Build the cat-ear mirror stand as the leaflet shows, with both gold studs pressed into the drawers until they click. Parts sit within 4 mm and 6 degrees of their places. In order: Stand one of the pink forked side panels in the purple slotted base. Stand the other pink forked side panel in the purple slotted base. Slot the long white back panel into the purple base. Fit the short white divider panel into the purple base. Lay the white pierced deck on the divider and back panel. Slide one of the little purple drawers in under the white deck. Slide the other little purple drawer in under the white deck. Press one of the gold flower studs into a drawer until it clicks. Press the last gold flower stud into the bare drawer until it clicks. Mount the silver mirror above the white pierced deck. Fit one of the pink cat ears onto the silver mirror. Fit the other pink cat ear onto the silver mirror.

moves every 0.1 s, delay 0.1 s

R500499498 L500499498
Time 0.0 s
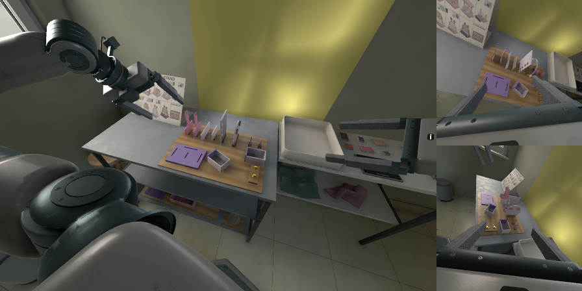C544 R587576333439548564561477576128e643599227 L453571371535579550591458503128e354536302 E538544

B498503502
B495511509
B489522518
B483534526
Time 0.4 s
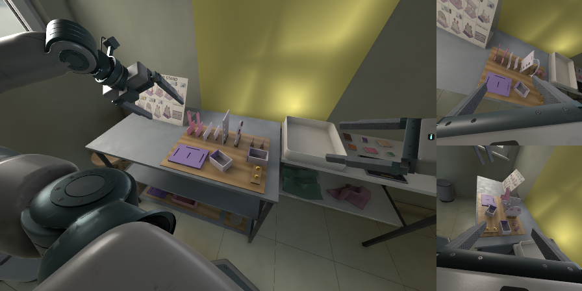C544 R586576332439548564561477576128e641599228 L453571371534579550591459503128e352536302 E538544

B478543533
B474550539
B471554543
L500499499 B470556545
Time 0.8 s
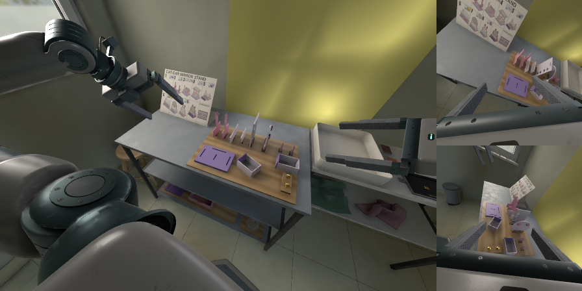C544 R586576332439548563561477576128e643599227 L453571371535579550591458503128e354536301 E538544

B470556546
B471554545
B473550541
B477544535
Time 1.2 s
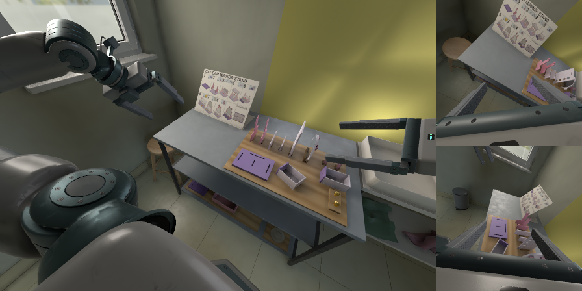C544 R587576332440548563561477576128e643599227 L453572371535579550591458503128e355536301 E538544

B482536529
B487526521
R503500499 B493515512
hold
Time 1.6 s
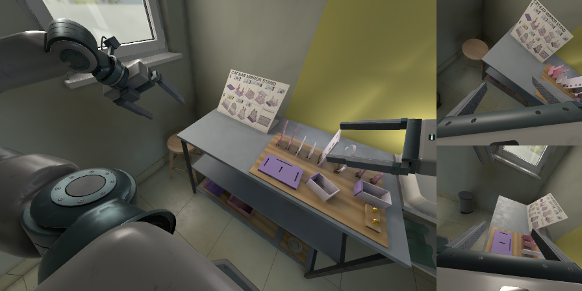C544 R587576332440548563561477576128e644599227 L454572371535579550591458503128e356536302 E538544

hold
hold
hold
hold
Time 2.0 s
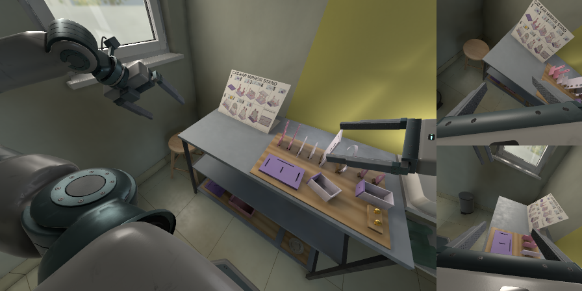C544 R587576333439548563561477576128e642599228 L453571371535579550591459503128e354536302 E538544

hold
hold
hold
hold
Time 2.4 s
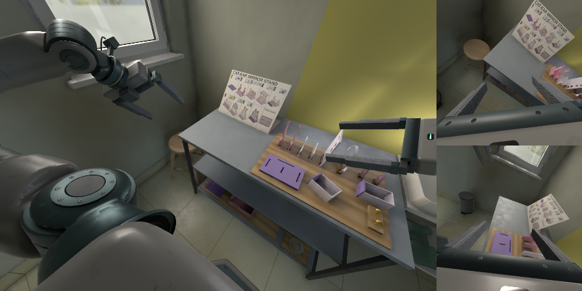C544 R587576333439548563561477576128e643599228 L453571371535579550591458503128e354536302 E538544

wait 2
E495500
E474499
E442497
E409496
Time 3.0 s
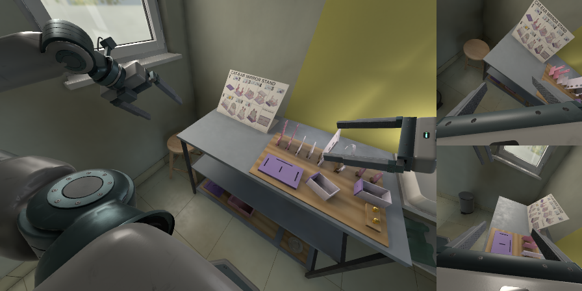C544 R584576335438548562559477577128e643599232 L449571370533579551591458505128e353536298 E537544

E387495
E382495
E395496
E424497
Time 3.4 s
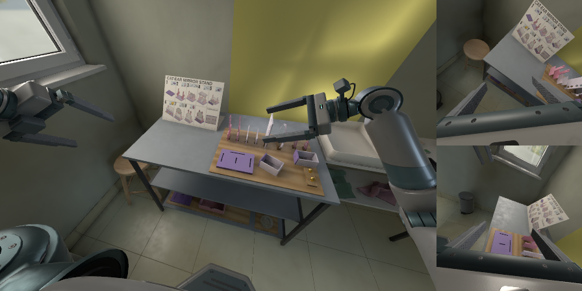C542 R525576362416548525516477596128e626599299 L390572330506579561578458547128e338536221 E509542

hold
hold
hold
hold
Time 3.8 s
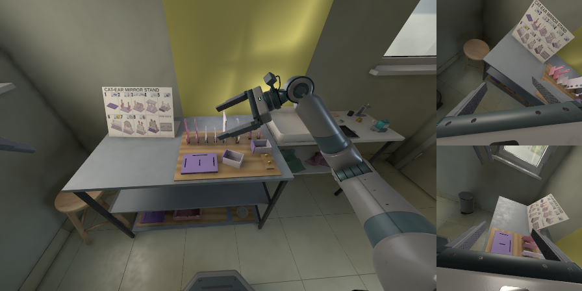C542 R499576365413548508496477597128e610600322 L373572306493579561567458562128e344536189 E497542

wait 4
R501499501501500500500
R501499505504501500500
R502498509507502500500
R503497514510503501500e504499498
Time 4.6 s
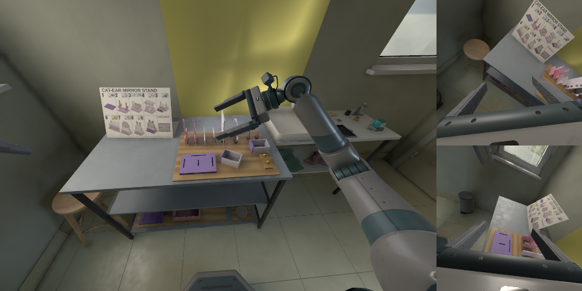C542 R498576366413548509497475597128e610600323 L373572306493579561567458562128e344536189 E497542

R504496519513504501500e506499497
R505495525517504500500e507497497
R507493529521505499500e507497497
R508491533525506499500e508496497
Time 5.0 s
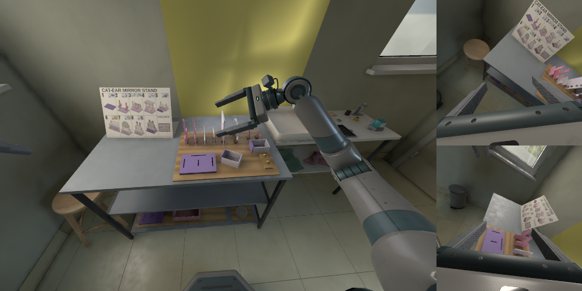C542 R499576372413546519500461592128e612599322 L373572306493579561567458562128e344536189 E497542

R510488536528506498500e510497496
R513485539532507497500e511496495
R516481541536507495500e513495494
R519477541540507494500e512494494
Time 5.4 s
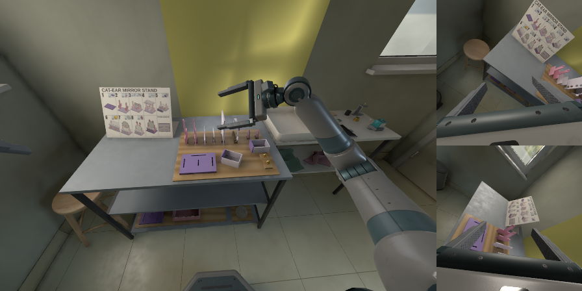C542 R502572384416539538504435576128e615597320 L373572306493579561567458562128e344536189 E497542

R520472539543507492500e513495493
R523467537546507489500e514495493
R524462532549507487500e514494492
R525459527552507484500e515494491
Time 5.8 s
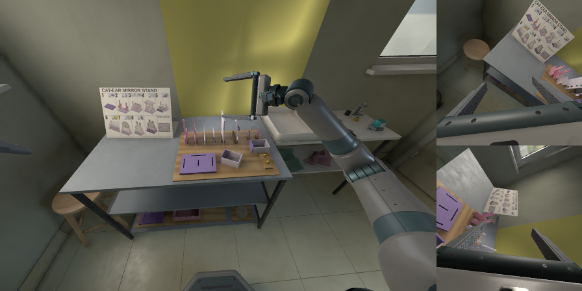C542 R508564397423524559500408538128e619596318 L373572306493579561567458562128e344536189 E497542

R524455520554507481500e517494490
R522453511557507478500e516494490
R519451502559507476500e517493490
R516451492560506473500
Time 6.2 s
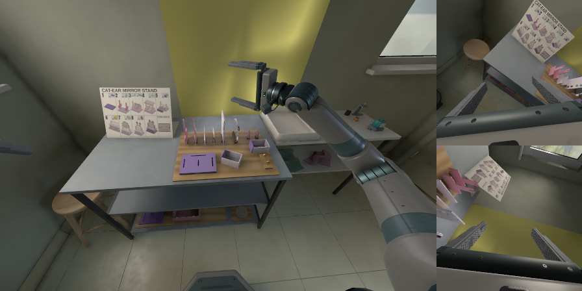C542 R515550403430500572480404481128e625593315 L373572306493579561567458562128e344536189 E497542

R512454482561506471500
R507458473562506469500
R502465465563507467500
R497474459564507466500
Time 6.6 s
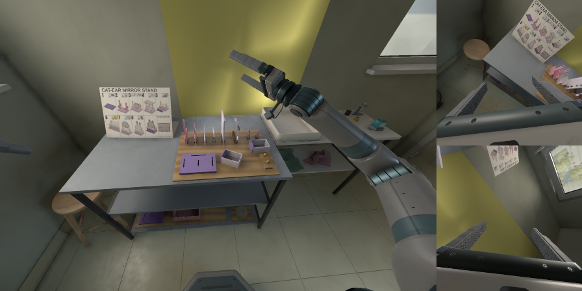C542 R519536398431475568452446431128e630590311 L373572306493579561567458562128e344536189 E497542

R494484454563507465500
R491494452562506464500
R489506452561506463500
R489516455560506463500
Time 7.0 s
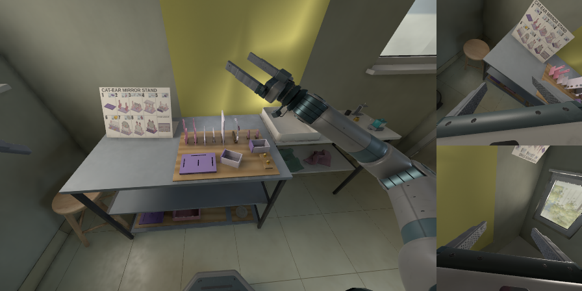C542 R517531385423463551439521424128e636588307 L373572306493579561567458562128e344536189 E497542

R490526458558505463500e516489486
R492535462556505463500e515490486
R494543467554504463500e515490486
R497550473552503462500e515489486
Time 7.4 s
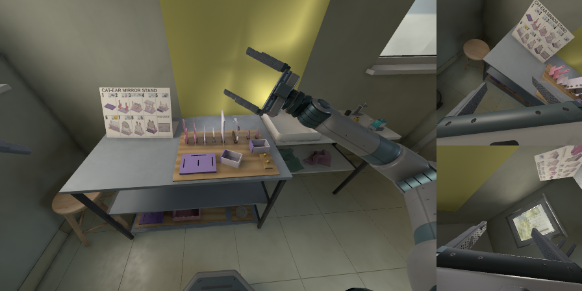C542 R513539372411470534457582461128e641585302 L373572306493579561567458562128e344536189 E497542

R501555478550502463500e513490487
R505559483547501463500e512491487
R510562488545500463500e511493487
R514563493542499463500
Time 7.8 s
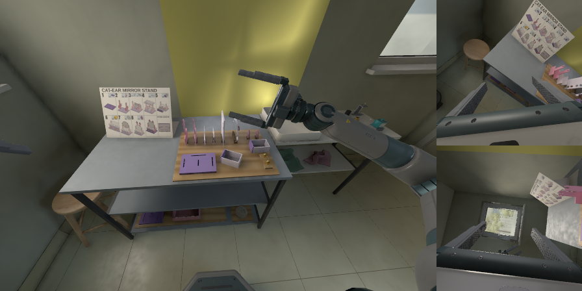C542 R513556365404492526495599513128e645582298 L373572306493579561567458562128e344536189 E497542

R519563497540498464500
R523561500537497465500
R527558503534497466500
R530555506531496467500e508493490
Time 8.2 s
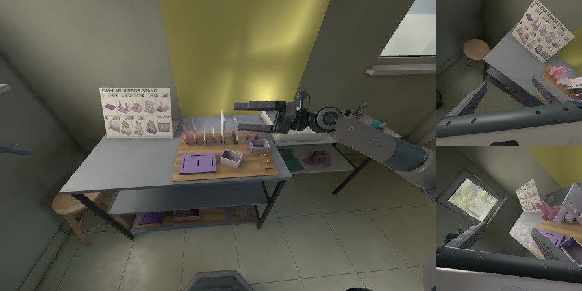C542 R519576364405518527530579553128e648579294 L373572306493579561567458562128e344536189 E497542

R532551508528496468500e508495490
R534547509525496470500
R534542509523496472500
R534537509520496474500
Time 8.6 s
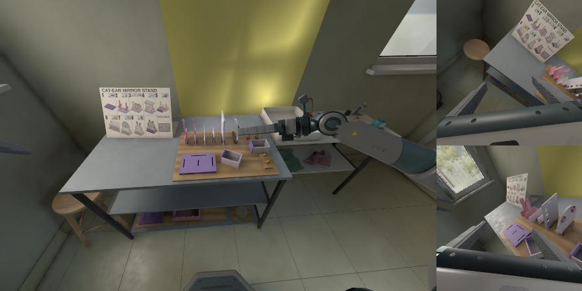C542 R529592367414540532549545574128e651578290 L373572306493579561567458562128e344536189 E497542

R532532509518496476500
R530527509515497479500
R527523508512497482500
R524518506510498485500
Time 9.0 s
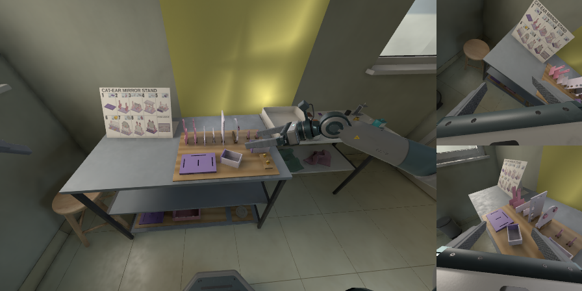C542 R538603370425554538554517583128e652576288 L373572306493579561567458562128e344536189 E497542

R520514505508498487500
R515510503506499490500
R510506502504499493500
R506503501
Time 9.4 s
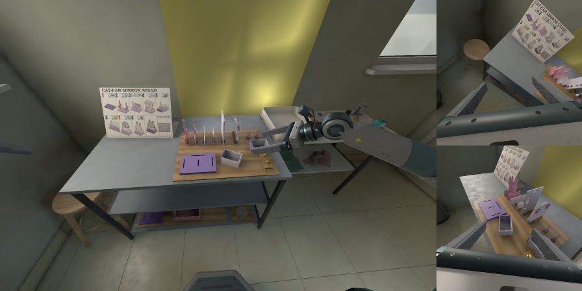C542 R544607371432560541553503584128e653575287 L373572306493579561567458562128e343536189 E497542

hold
hold
hold
hold
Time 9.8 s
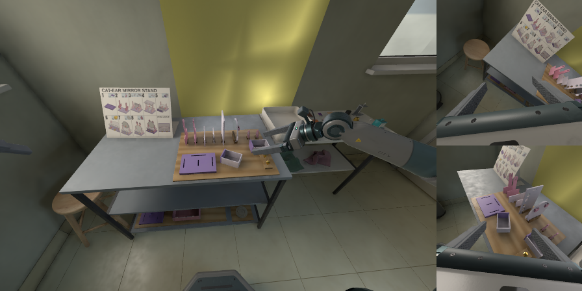C542 R545608372433562542553500585128e653575287 L373572306493579561567458562128e343536189 E497542

hold
hold
R500498498
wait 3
L507508505499503500460
L515519512497506499460
L526532522495510499460
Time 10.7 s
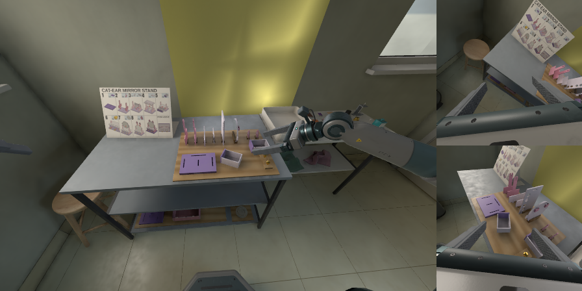C542 R545608372433562542553500585128e653575287 L373572306493579561567458562120e343536190 E497542

L533541529494513498460
L540545535494515498460
L543545538495516498473
L546543540496516499500
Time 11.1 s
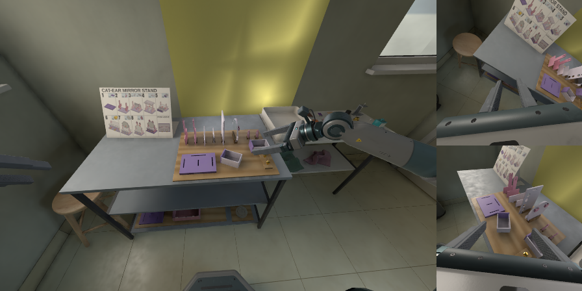C542 R545608372433562542553500585128e653575287 L382584314502583556574461555040e337540205 E497542

L547541541497516499500
L548538542497515500500
L548536543498514500500
L549534544499513501500
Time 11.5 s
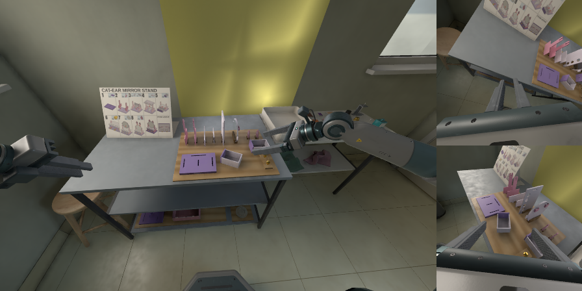C542 R545608371433562542553500585128e653575287 L398599329513585550583463542024e332556237 E497542

L549533545499512502500e514551586
L549531546500511503500
L549528548501510504500
L550525549502509504500
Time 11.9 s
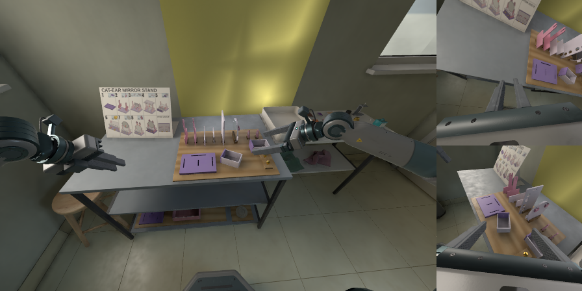C542 R545607371433562542553500585128e653575286 L413609343518586547588465531024e338571263 E497542

L550523549503509505500
L550520550504508506500
L550518551505507507500
L550515551506507508500
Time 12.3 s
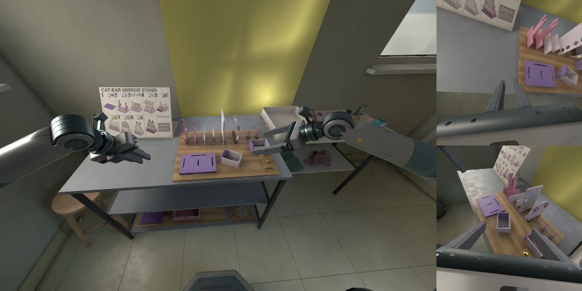C542 R545607371433562542553500585128e653574286 L429617359518586547593469522024e350582286 E497542

L550513552507506509500
L550509553508505510500
L550506554509505511500
L550502554510504512500
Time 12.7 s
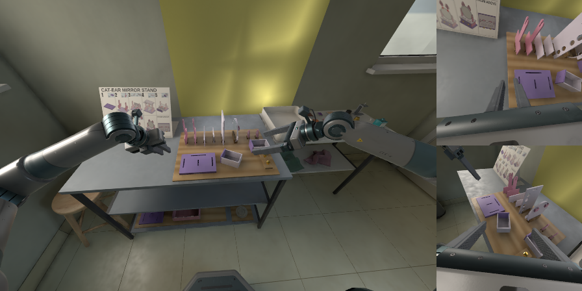C542 R545607371433562542553500585128e653574286 L445621376513584552596477513024e366588305 E497542

L549498554511504513500
L548493554512503513500
L546489552513502513500
L540485545513502512500
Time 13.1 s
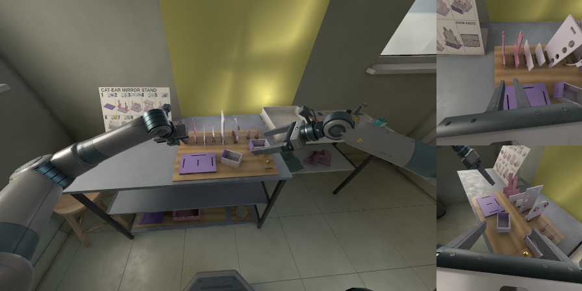C542 R545607371433562542553500585128e653574286 L460621393504579561599489507024e385588319 E497542

L532485536511501510500
L521486525509501507500
L512490516
hold
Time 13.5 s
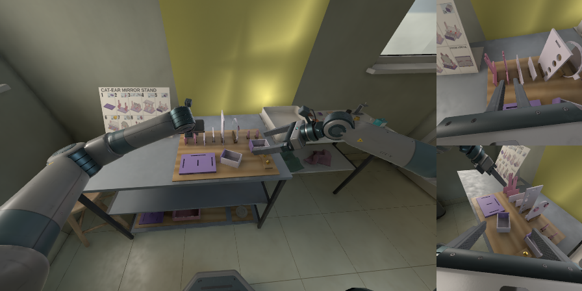C542 R545607371433562542553500585128e653574286 L470617403497573568600499506024e395586326 E497542

L502497503
L500498501501500500500
hold
hold
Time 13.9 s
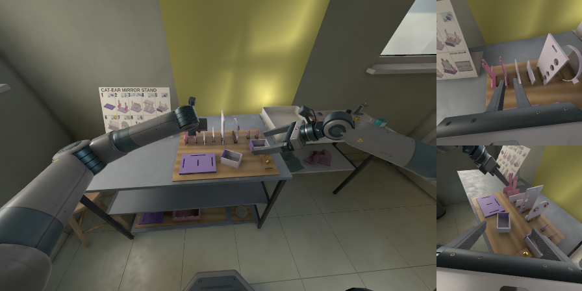C542 R545607371433562542553500585128e653574286 L471616406496571570600500505024e397585327 E497542

hold
hold
hold
L499499498
L498499497
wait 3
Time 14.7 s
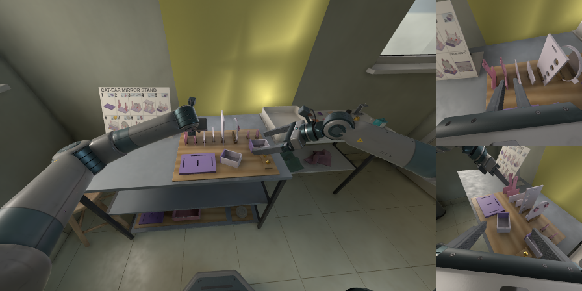C542 R545607371433562542553500585128e653574286 L471616405496571571600500505024e396585327 E497542

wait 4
L496509503
L492520506
L489529508500499500500
L489529508
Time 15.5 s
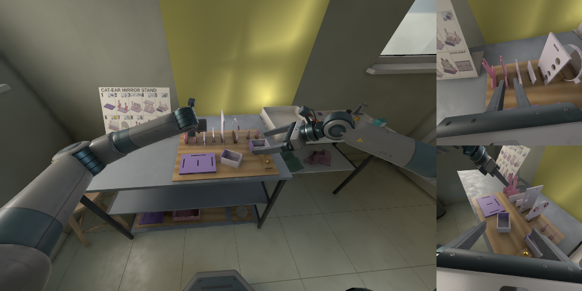C542 R545607371433562542553500585128e653574286 L470620406496571570600500505024e395587326 E497542

L491523506
L493517504
hold
hold
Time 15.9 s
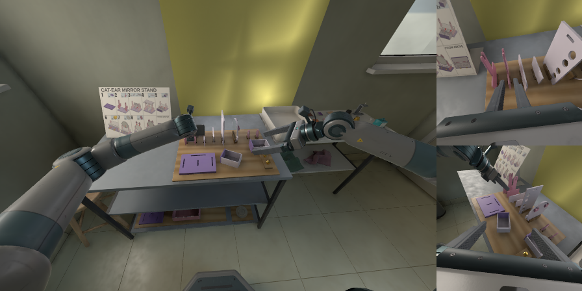C542 R545607371433562542553500585128e653574286 L468627409496571570600500506024e395590324 E497542

hold
hold
hold
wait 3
L499506506
